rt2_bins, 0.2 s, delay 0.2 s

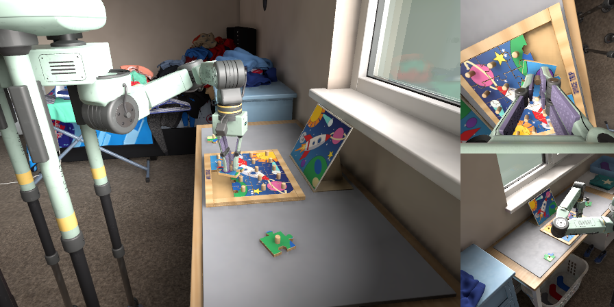R 545 -70 84, 0 -1 -100, -92 39 -1, 9. Base. Camera 472 -826 452, 9 91 -41, 99 -11 -3

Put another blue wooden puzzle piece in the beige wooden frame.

0 121 143 125 128 128 59 241 128 128 128
